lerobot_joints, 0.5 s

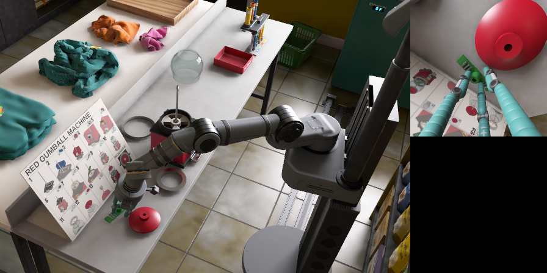R joints -34 1 80 45 -36 54 -36, 695 325 24, 30 -12 -95, -88 34 -32, 37. Torso joints 777. Base. Camera 240 1260 1362, 13 -72 -68, -96 -25 8
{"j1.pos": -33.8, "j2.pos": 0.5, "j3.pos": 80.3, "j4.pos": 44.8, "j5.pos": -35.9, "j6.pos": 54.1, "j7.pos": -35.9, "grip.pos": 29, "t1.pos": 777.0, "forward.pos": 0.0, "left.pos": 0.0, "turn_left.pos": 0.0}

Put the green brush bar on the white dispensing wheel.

{"j1.pos": -33.8, "j2.pos": 0.5, "j3.pos": 80.7, "j4.pos": 44.3, "j5.pos": -36.1, "j6.pos": 54.3, "j7.pos": -35.9, "grip.pos": 14, "t1.pos": 776.8, "forward.pos": 0.0, "left.pos": -0.1, "turn_left.pos": 0.0}
